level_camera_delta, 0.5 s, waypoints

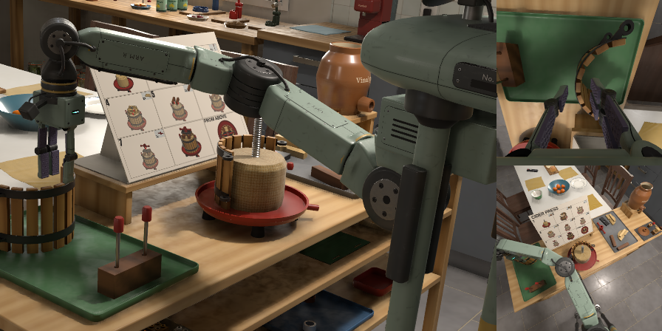R -318 495 1399, 0 100 0, -83 0 55, 39. Base. Camera 657, 2 31 95, 100 -8 0

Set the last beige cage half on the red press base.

R500530500500500500461
